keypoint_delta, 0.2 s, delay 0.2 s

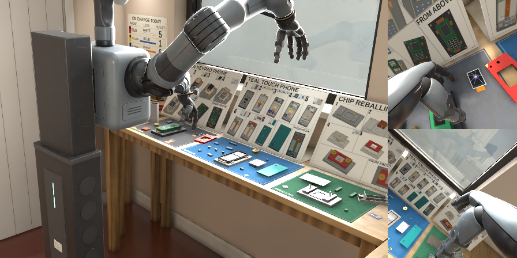R 312 230 1454, 0 100 1, 67 -1 75, 96, tips 17 -13 122, 29 106 123, 6 107 125, -18 107 121. L -14 634 1937, -21 93 -32, -52 -38 -77, 47, tips 17 -3 124, 27 -90 125, 6 -44 75, -13 -40 67. Base. Camera 667, 1 32 95, 100 -3 0

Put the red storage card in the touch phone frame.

R500500500 L504500493496498497501502504t499500500i500499499m500500500r500500500
